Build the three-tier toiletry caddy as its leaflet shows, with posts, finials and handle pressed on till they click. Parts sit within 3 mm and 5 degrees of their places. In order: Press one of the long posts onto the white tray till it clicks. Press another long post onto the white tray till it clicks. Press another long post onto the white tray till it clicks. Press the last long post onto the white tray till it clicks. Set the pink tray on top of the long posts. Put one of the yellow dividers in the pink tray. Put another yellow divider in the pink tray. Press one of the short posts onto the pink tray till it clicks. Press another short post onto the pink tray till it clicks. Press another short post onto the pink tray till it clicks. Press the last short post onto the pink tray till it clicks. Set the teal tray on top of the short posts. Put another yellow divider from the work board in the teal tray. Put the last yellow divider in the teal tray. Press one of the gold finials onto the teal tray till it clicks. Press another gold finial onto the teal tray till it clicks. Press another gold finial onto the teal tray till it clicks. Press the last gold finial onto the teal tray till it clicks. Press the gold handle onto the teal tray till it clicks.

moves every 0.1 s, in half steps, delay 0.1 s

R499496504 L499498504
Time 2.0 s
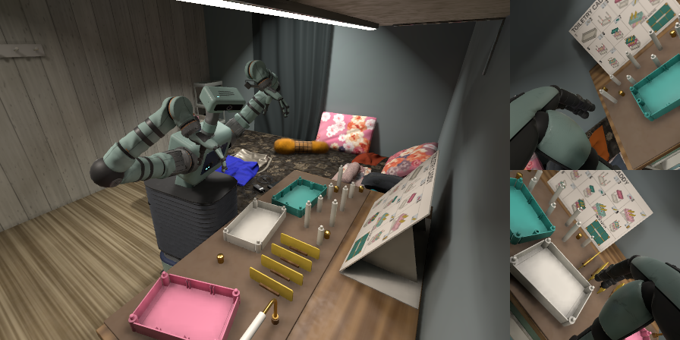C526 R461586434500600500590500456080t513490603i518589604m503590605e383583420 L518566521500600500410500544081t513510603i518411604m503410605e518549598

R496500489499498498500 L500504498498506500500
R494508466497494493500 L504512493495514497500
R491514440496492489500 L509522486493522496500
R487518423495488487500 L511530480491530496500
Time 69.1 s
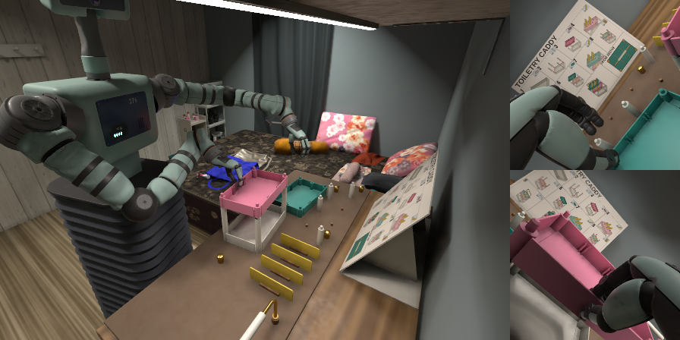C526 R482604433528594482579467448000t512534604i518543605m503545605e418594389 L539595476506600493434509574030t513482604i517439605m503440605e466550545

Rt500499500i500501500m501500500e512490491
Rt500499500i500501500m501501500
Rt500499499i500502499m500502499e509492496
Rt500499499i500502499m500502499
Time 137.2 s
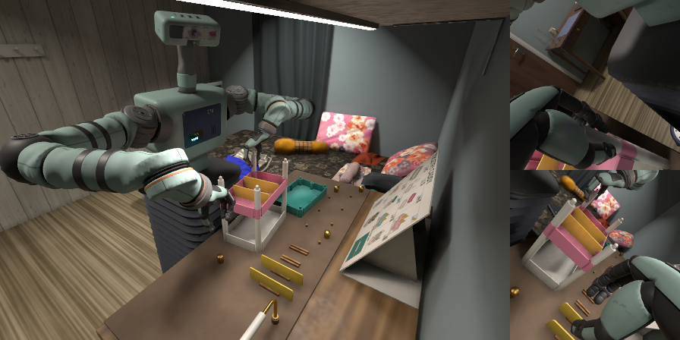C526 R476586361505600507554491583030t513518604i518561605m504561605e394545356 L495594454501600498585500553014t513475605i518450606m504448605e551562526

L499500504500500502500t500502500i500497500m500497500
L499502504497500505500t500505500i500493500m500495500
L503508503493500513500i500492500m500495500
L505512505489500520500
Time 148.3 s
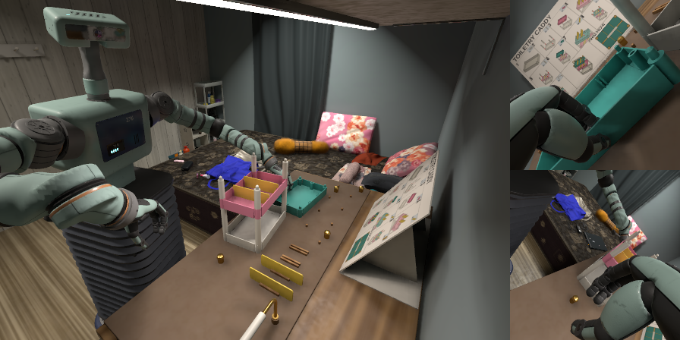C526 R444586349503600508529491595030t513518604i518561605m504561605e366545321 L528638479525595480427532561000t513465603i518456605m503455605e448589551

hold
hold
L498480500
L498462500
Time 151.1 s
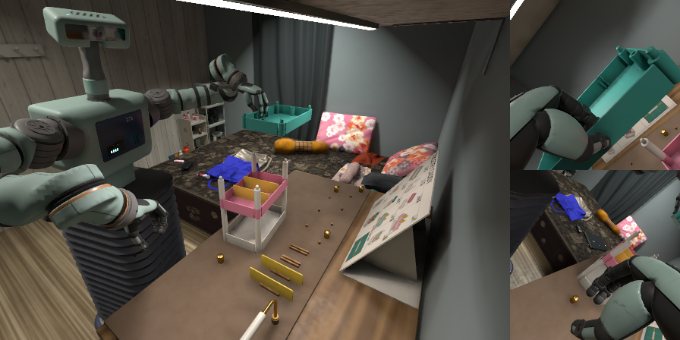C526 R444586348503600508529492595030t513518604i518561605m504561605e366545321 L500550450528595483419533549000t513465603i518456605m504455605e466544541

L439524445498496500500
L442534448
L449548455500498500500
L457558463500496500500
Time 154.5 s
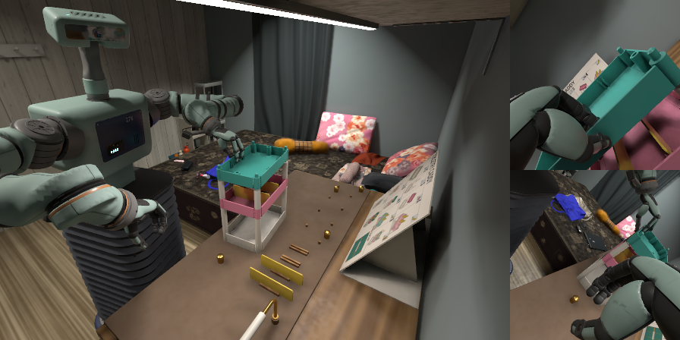C526 R444586348503600508529491595030t513518604i518561605m504561605e366545321 L481581432532594484418535545000t513465603i518456605m504456605e472556520

L497498503
hold
R501498504t500503500i500498500m500498500 Lt505471484i497523487m500513492
R519512508497504497500t500505500i500497500m500499500 L497502503t501489496i499508497m500505498
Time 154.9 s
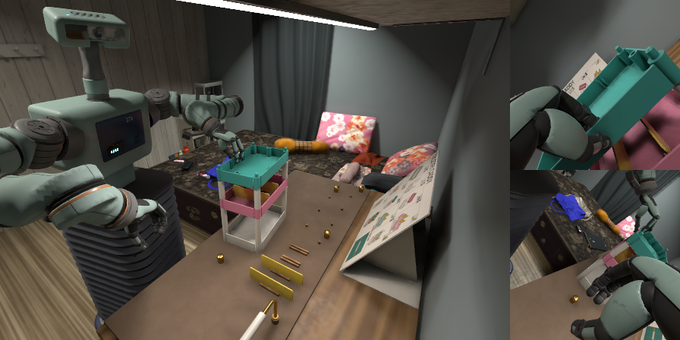C526 R444586348503600508529491595030t513518604i518561605m504561605e366545321 L481581432532594484418535545000t513465603i518456605m504456605e472556520

R540526511495506495500t502519495i500488497m500494498 L499506504500500500500t500501500i500499500m500499500
R560536516494510492500t500501500i500499500m500499500 Lt500501500i500499500
R573542521492512490500t501514496i500491498m500495499 L498498501t500501499i500499499m500499499
R581544523491512488500t499492502i500504501m499500501 Lt500502499i500499499m500498499
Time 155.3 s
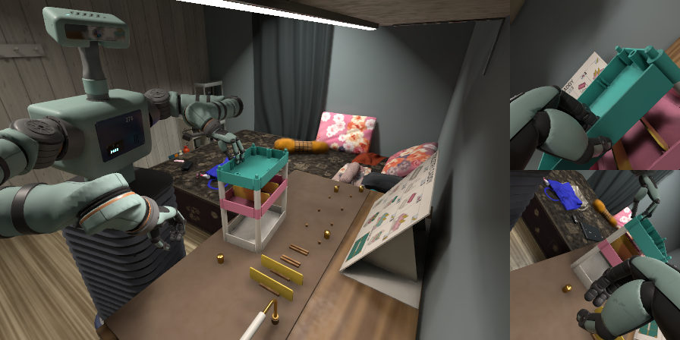C526 R454593351507600504534494594015t513528603i518555604m504557604e372549322 L481582432532594485418535545001t513467604i518454606m504454605e472557520

R585542524491514488500i500503501 Lt500505500i500494500m500495500
R585538522491514488500 Lt500513501i500487500m500488500
R585538522489512487500 Lt500513501i500486500m499488500
R587536524489512487500 Li500491500m499491500
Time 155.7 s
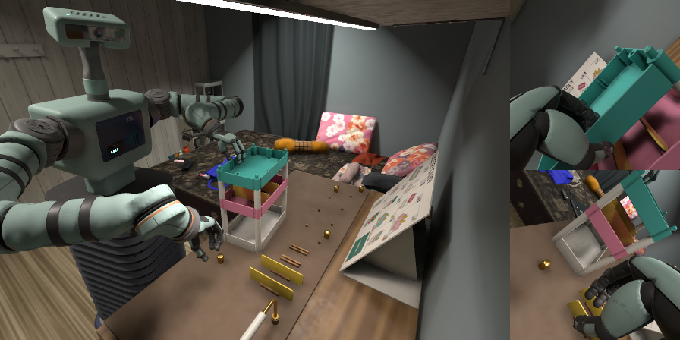C526 R473603355515599497542497590021t513523604i518557605m503557605e385557326 L481582432532594485418535545017t513475604i518445605m504446605e472557520

R589536525491514488500e567524538 L499494504
R587538524491514488500e566522542 L499486504
R583540521489514487500 L498474501
R576550519489514487500 L498452501
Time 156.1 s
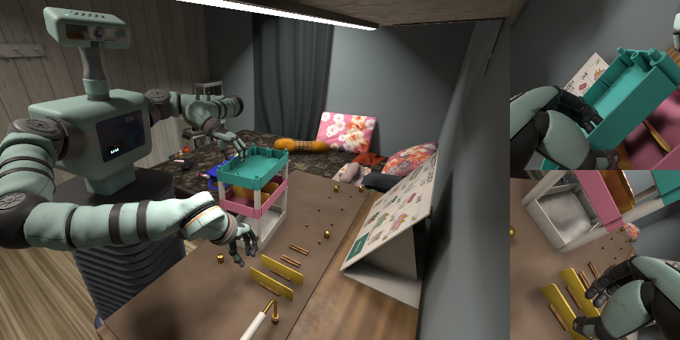C526 R493613359522597488551499586022t512522604i518557605m503557605e400563334 L481580432532594484418535545030t513482604i518439605m503439605e472556520

R564558517491512488500 L501432504500502500500
R536556512494508490500 L519440525503512503500
R513546507496506493500 L542456549507522506500
R503526505 L557472566506530508500
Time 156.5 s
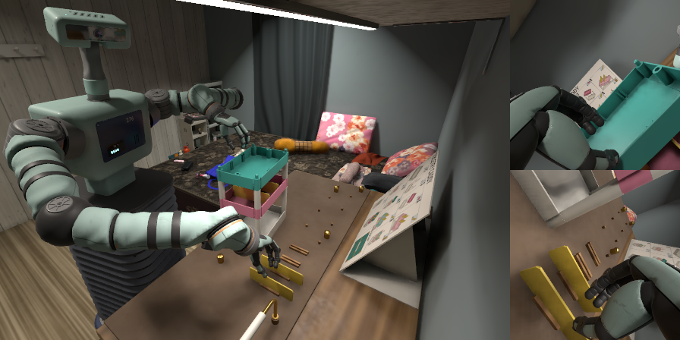C526 R504625362527595482557500582022t512522604i518557605m503557605e410570343 L485569436529594485420533550030t513482604i518439605m503439605e472549524

L565484574508532508500
L569490575509532506500e466516578
L567492573509534506500
L568492571509534506500
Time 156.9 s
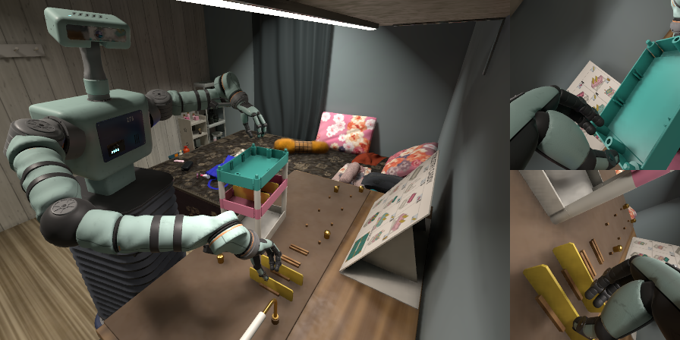C526 R505627362528594480557500582022t512522604i518557605m503557605e410572344 L499566452519597485433524570030t513482604i518439605m503439605e465550543

L568490571509532506500
L567490573509532506500
L565490573509532506500
L564490570509532506500
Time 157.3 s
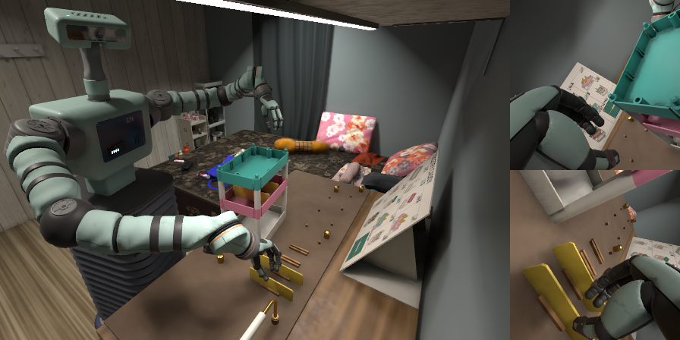C526 R505627362528594480558500582022t512522604i518557605m503557605e410572344 L514564468510599487451516586030t513482604i518439605m503439605e460550550

L559488563509532506500
L546490550507524504500
L529492533506516501500
L512494517504508501500
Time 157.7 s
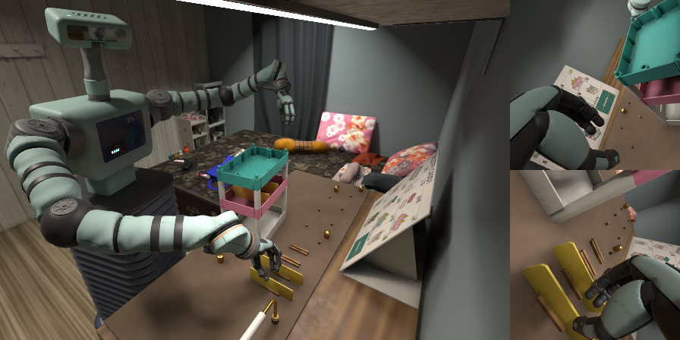C526 R505627362528594480558500582022t512522604i518557605m503557605e410572344 L527563481503599490470510595030t513482604i518439605m503439605e464549545

hold
L496496499502500499500
hold
hold
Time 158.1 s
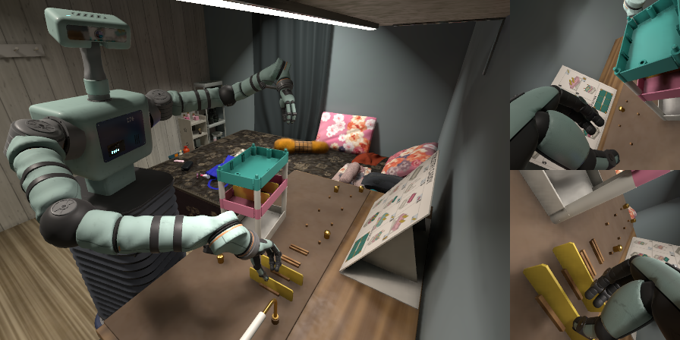C526 R505627362528594480558500582022t512522604i518557605m503557605e410572344 L527563482502600491471509595030t513482604i518439605m503439605e465549544

hold
L497496497
R497496497 L497496497
hold
hold
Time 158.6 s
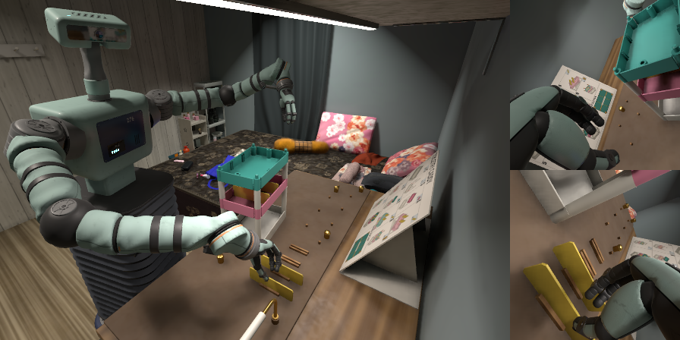C526 R505627362528594480558500582022t512522604i518557605m503557605e410572344 L527563482503600491471509595030t513482604i518439605m503439605e465549544

hold
R498518501t500506500i500496500m500496500
R498538501
R498538501i500495500m500496500
R498528500t500504500i500495500m500496500
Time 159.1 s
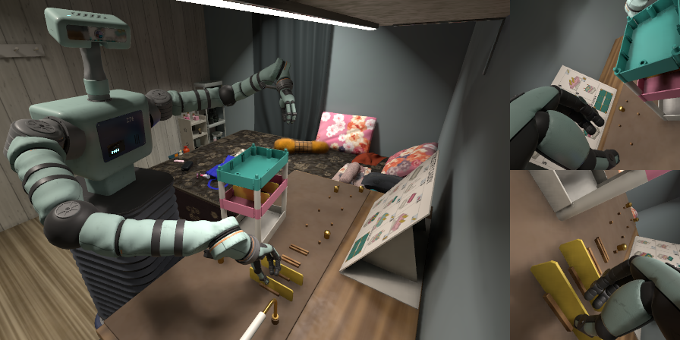C526 R505632362528594480557500582016t513525604i518554605m503554605e410575345 L527563482503600491471509595030t513482604i518439605m503439605e465549544

R498516500t500504500i500495500m500496500
Rt500504500i500495500m500496500
Rt500504500i500495500m500496500
Rt500504500i500495500m500495500
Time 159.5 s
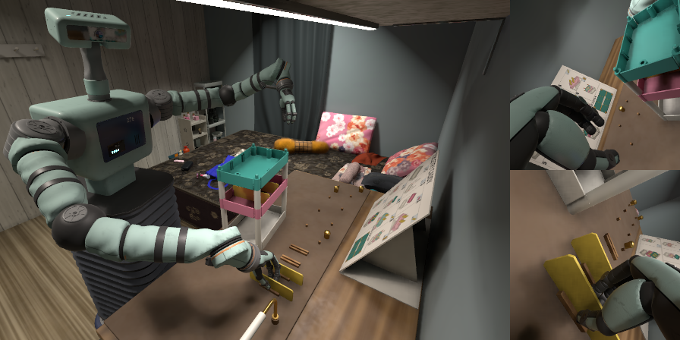C526 R505636362528594480558500582006t513530604i518549605m503549605e410578347 L527563482503600491471509595030t513482604i518439605m503439605e465549544

Rt500504500i500494500m500495500
Rt500502500i500498500m500495500
R496496501500502500500t501510497i499493497m501498499
Rt503527486i498483491m501494495
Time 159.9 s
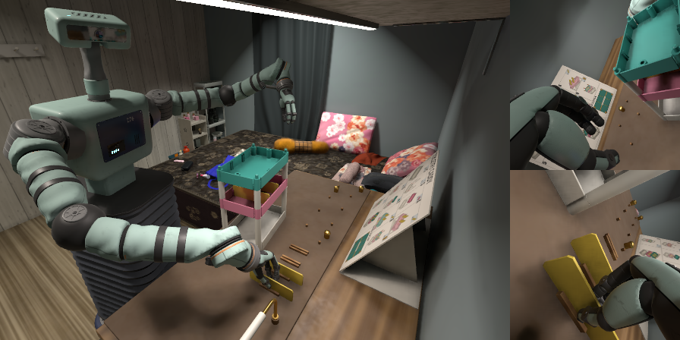C526 R505636362528594480558500582000t513532605i518545606m503545606e410578347 L527563482503600491471509595030t513482604i518439605m503439605e465549544

Rt506540473i498474484m501488492
R498496500t507541469i497472481m501486491
Rt507539471i497471481m500485491
hold
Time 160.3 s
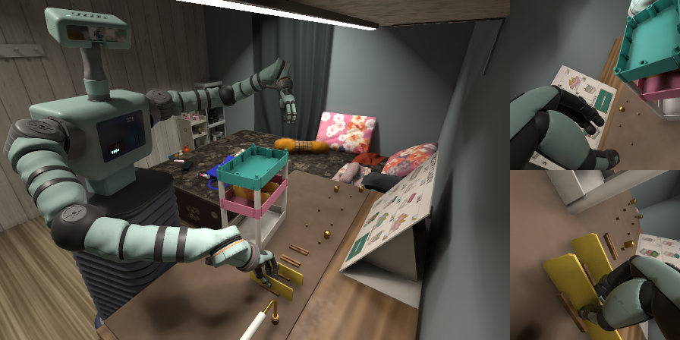C526 R505636362528594480558500581000t513536604i518544605m504545605e410578347 L527563482503600491471509595030t513482604i518439605m503439605e465549544

hold
R496476501i497471480
R496450501e500472490
R494426501500498498500e496460481
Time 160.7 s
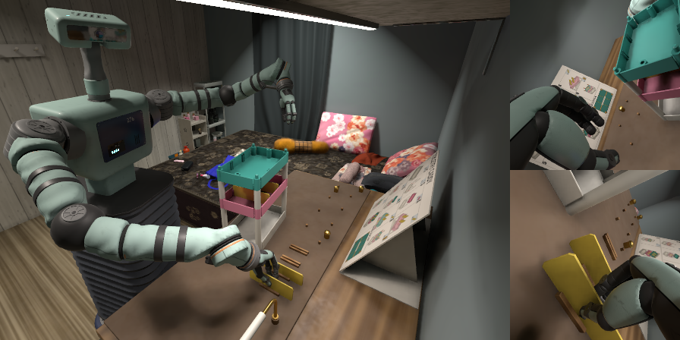C526 R505635362528594480558500581000t513536604i518544605m504545605e410577346 L527563482503600491471509595030t513482604i518439605m503439605e465549544

R491408504502496499500e493454478
R486398509504496499500e491452475 L496498499
R483392512504496499500e489448477
R478392517504496499500
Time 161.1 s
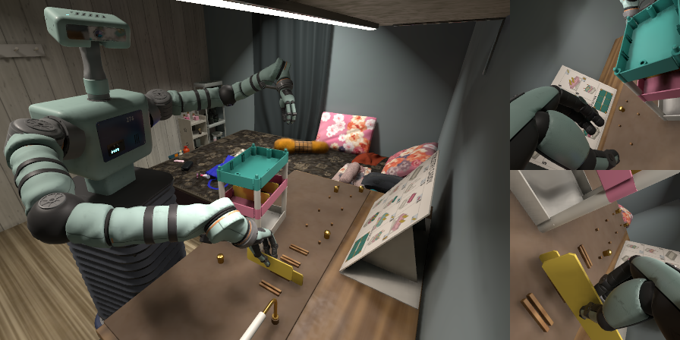C526 R504616363529594482557498582000t513536604i518544605m505545605e408566340 L527563482503600491471509595030t513482604i518439605m503439605e465549544

R474392523504494499500
R470396530
R469400538502496499500
R467404546504496499500
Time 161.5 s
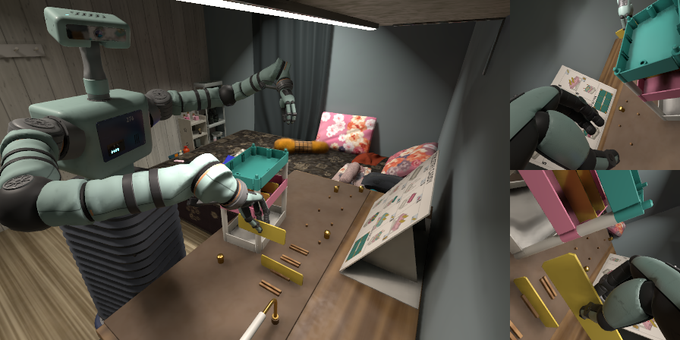C526 R499593368531594485554496584000t513536604i518544605m505545605e404555336 L527563481503600491471509595030t513482604i518439605m503439605e465549544

R467408554504496499500
R469414565504496499500
R471422573504494499500e504458507
R473434582504494499500e517460516
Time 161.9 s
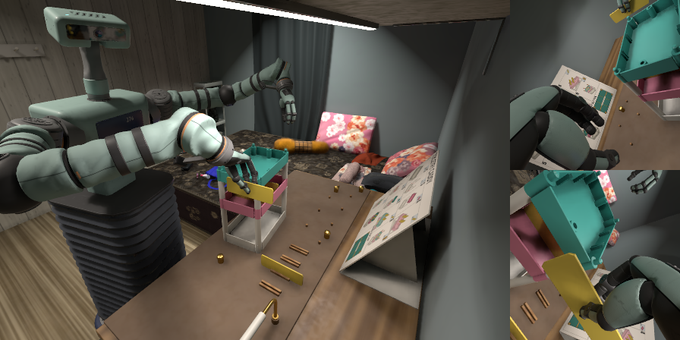C526 R492574380532594488552493585000t513536604i518544605m505545605e402545334 L527563481503600491471509595030t513482604i518439605m503439605e465549544

R479446592504496499500e522466521
R490462598504496499500
R499480600504496499500
R512506591502496499500
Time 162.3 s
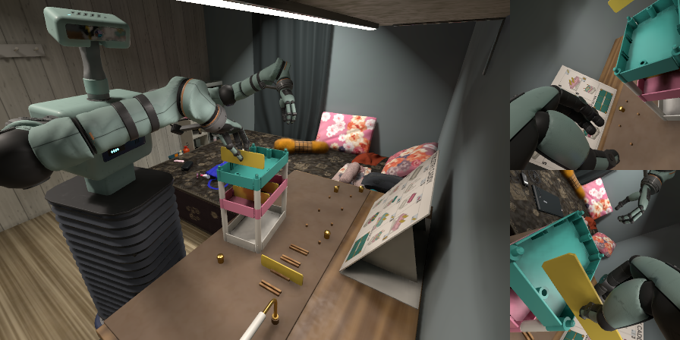C526 R488563400533594492549491587000t513536604i518544605m505545605e407537339 L527563481503600491471509595030t513482604i518439605m503439605e465549544

R519528576503496497500
R516536547
R504534517502498499500
R498520501
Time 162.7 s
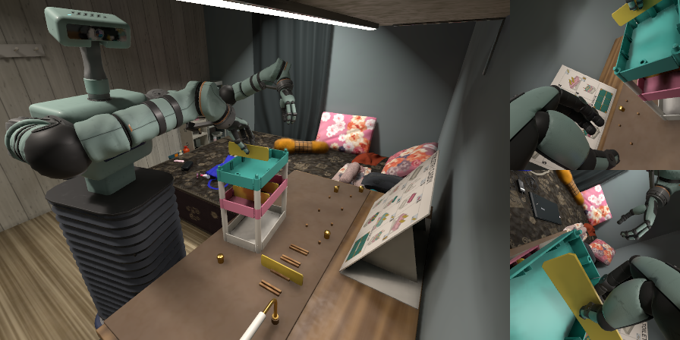C526 R492567416535594494547489588000t513536604i518544605m505545605e416539347 L527563482502600491471509595030t513482604i518439605m503439605e465549544

hold
hold
hold
R499502498501500502500
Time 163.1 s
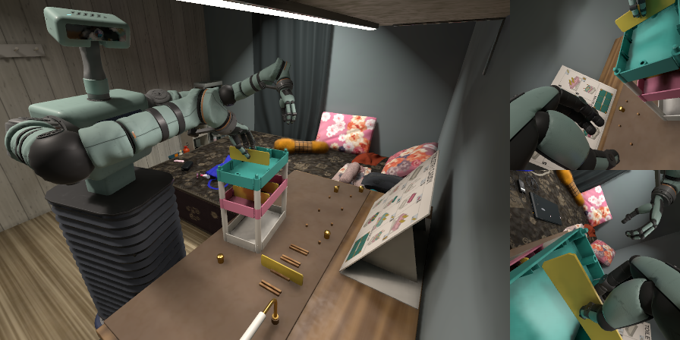C526 R492570417535594495546488588000t513536604i518544605m505545605e416540347 L527563481503600491471509595030t513482604i518439605m503439605e465549544

R497506495501502502500
R497510495t508538472m500484491
R497514497
R496514499
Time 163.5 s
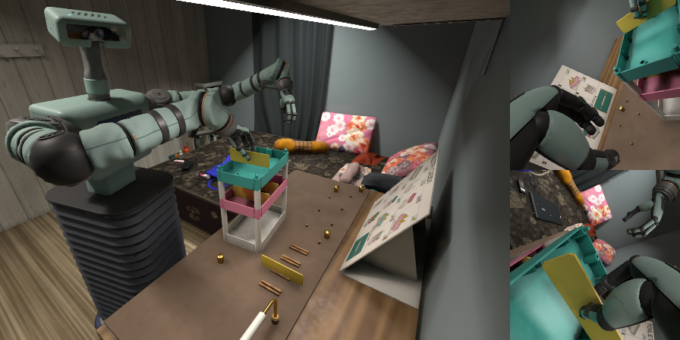C526 R492572416534594495547488588000t513536604i518544605m504545605e416541347 L527563482503600491471509595030t513482604i518439605m503439605e465549544

R496512499
R498508500
hold
hold
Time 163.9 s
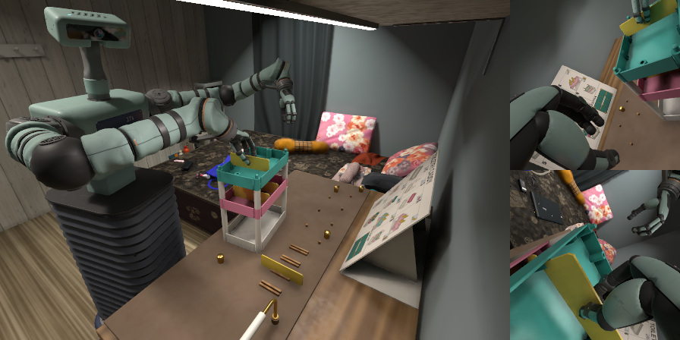C526 R492575416534594495547488588000t513535604i518544605m503545605e416543346 L527563482503600491471509595030t513482604i518439605m503439605e465549544

hold
hold
hold
R495496497
hold
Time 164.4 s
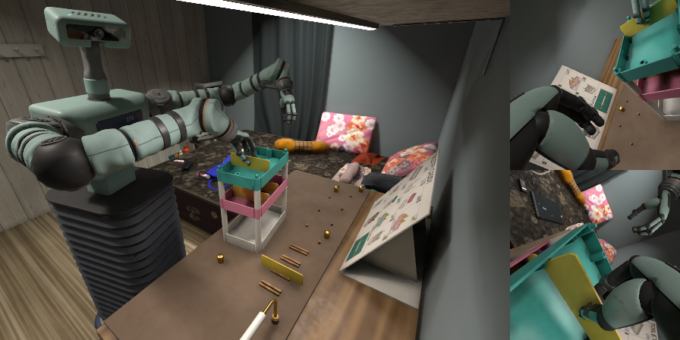C526 R492575416534594495547488588000t513535604i518544605m503545605e416543346 L527563482503600491471509595030t513482604i518439605m503439605e465549544

hold
R497506497
R497514497498500501500
R497516497
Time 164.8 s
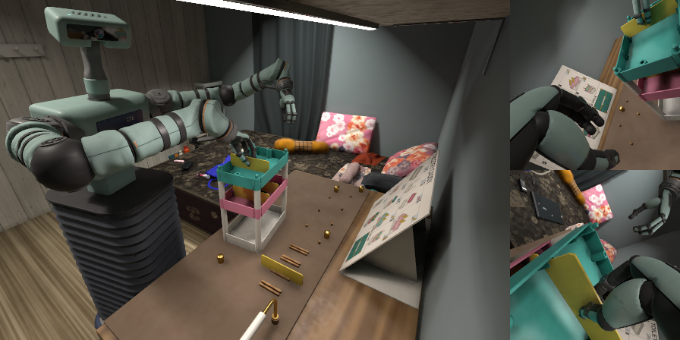C526 R492577416534594495547488588000t513536604i518544605m503545605e416544346 L527563482503600491471509595030t513482604i518439605m503439605e465549544

R497514497
R497510497498500500500
L497496497
hold
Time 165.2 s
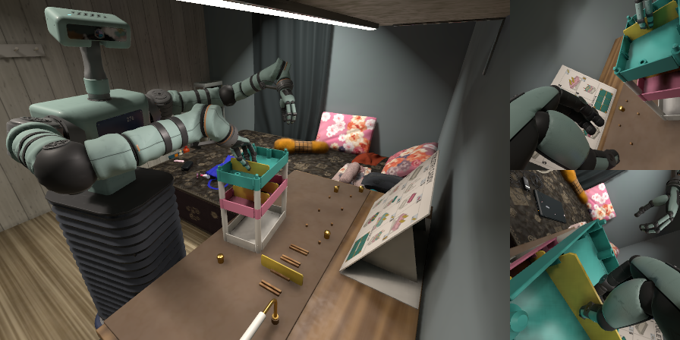C526 R492579416533594494546490588000t513536604i518544605m503545605e416545346 L527563482503600491471509595030t513482604i518439605m503439605e465549544

hold
Rt504522489i498484492m501492495
R495500497t500501500i500499500m500499500
Rt500499500i500501500m500501500
Rt500498500i499501500m499501500
Rt500498499i500501499m500501499
Rt500498499i500501499m500502499
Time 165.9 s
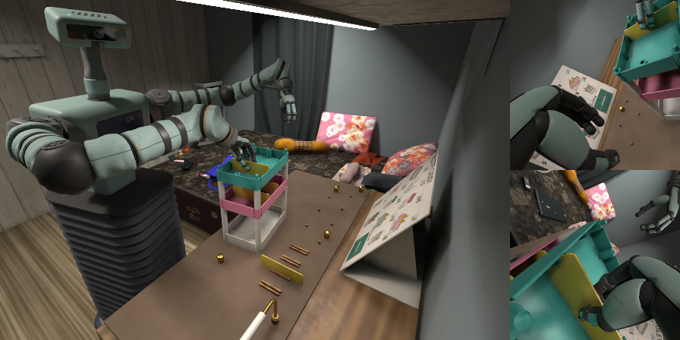C526 R492580416533594493546490588001t513534604i518547606m504547606e416545346 L527563482503600491471509595030t513482604i518439605m503439605e465549544

Rt500492500i500508499m500508499
R496496499t500489501i500512499m500512500
Ri499510499m500508500
R498494500i500504500m500503500
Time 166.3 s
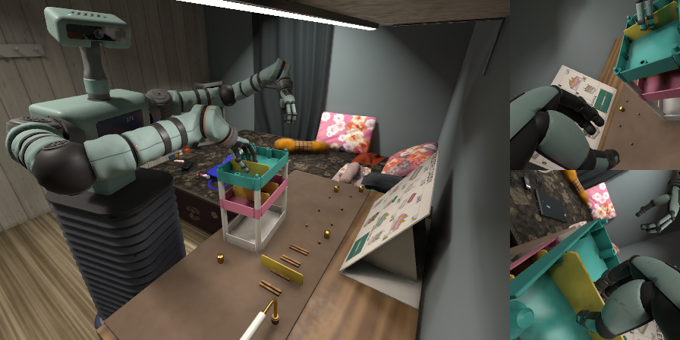C526 R492580416533594493547490588015t513527604i518554605m503555605e416545346 L527563481503600491471509595030t513482604i518439605m503439605e465549543

R498488500m500499500
R496480499i500499501
R496460499
R499440496
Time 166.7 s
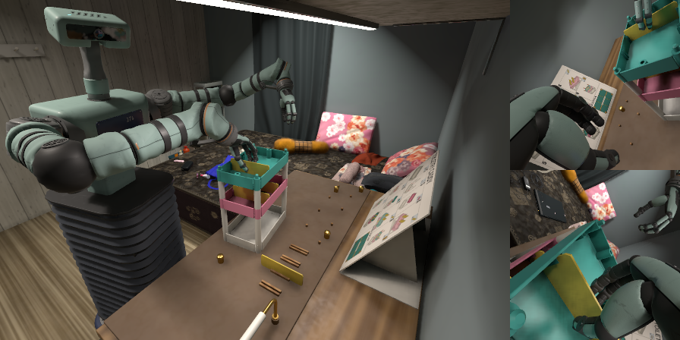C526 R492578416533594493547490588023t513522604i518558605m504557605e416544346 L527563482503600491471509595030t513482604i518439605m503439605e465549544

R510436476
R519442451498502501500
R531466427498504501500
R538492414498506501500
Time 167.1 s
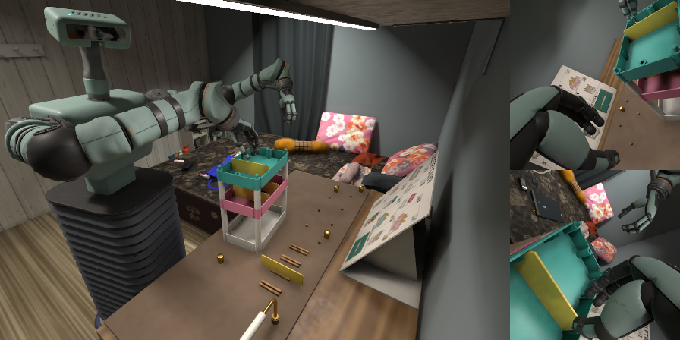C526 R495566410533594492547491588023t513522604i518558606m504557605e415538347 L527563482503600491471509595030t513482604i518439605m503439605e465549544

R538522414496506501500
R534544422
R530562433496504499500
R524572440496506501500
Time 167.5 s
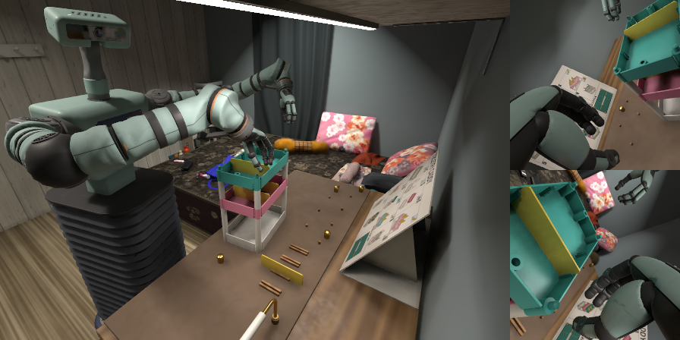C526 R503570392531594490550493586023t513522604i518558606m504557605e415543346 L527563481503600491471509595030t513482604i518439605m503439605e465549544

R520580447496506501500e505540503
R519586455496504499500e505542505
R515588462496504499500
R513590468496506501500
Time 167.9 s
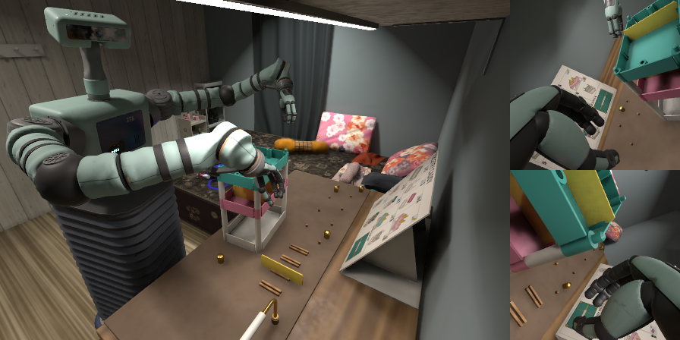C526 R509588381530594486553496585023t513522604i518558606m504557605e415552346 L527563482503600491471509595030t513482604i518439605m503439605e465549544

R510592474
R507594479496504499500
R504594484496504499500
R502590490496504501500
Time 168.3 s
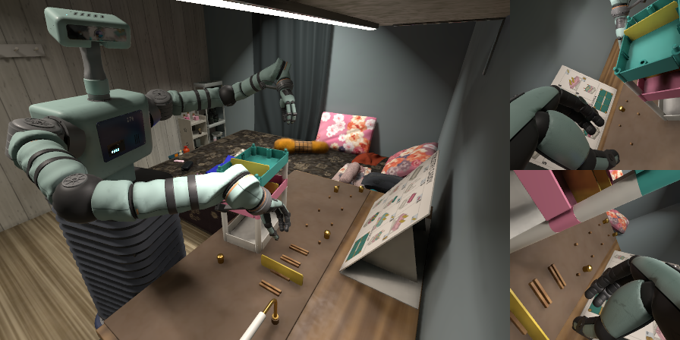C526 R512609374529594483556498583023t513522604i518558606m504557605e416563348 L527563482503600491471509595030t513482604i518439605m503439605e465549544

R499574496498504501500
R498554500
R496528499
R496506499
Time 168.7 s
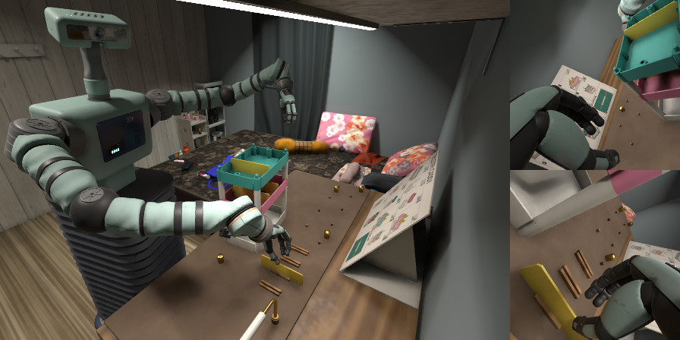C526 R513626373527594481558500582023t513522604i518558606m504557605e418572353 L527563482503600491471509595030t513482604i518439605m503439605e465549544

hold
hold
R498516501t500505500i500494500m500496500
R498536501
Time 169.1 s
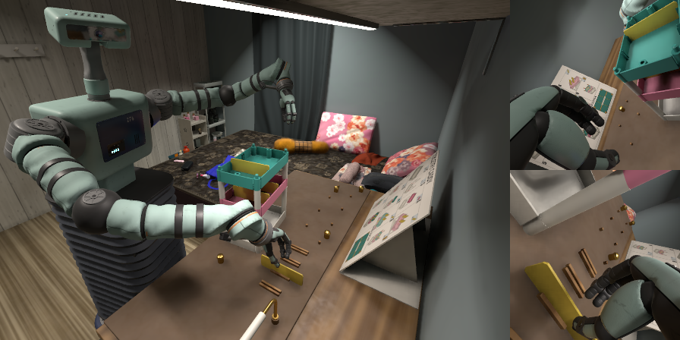C526 R513628373528594481558500582023t513522604i518557606m504557605e417573353 L527563482503600491471509595030t513482604i518439605m503439605e465549544

R498538501498502500500i500494500m500496500
R498528500t500504500i500494500m500496500
R496514501t500504500i500494500m500496500
R496500499500500498500t500504500i500494499m500496500
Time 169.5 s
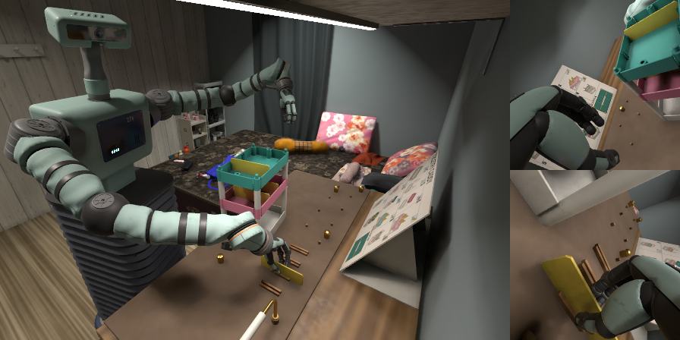C526 R513636373527594480558501581010t513527604i518550606m504552605e418577357 L527563482503600491471509595030t513482604i518439605m503439605e465549544

R496496499t500504500i500493499m500496500
Rt500504500i500495500m500496500
Rt500504500i500498500m500496500
Rt500499500i500501500m500495501
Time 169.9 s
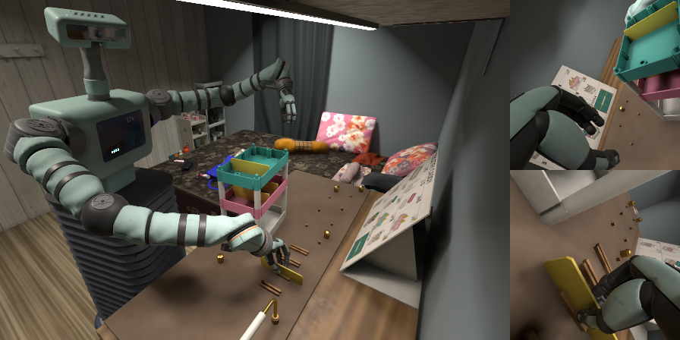C526 R513636373528594480558500581002t513531605i518544606m504547605e418578357 L527563482503600491471509595030t513482604i518439605m503439605e465549544

Ri500500499m500495500
Rt502519492i498487494m500496497
Rt504535481i497477488m501492494
Rt507544469i497470481m501489492
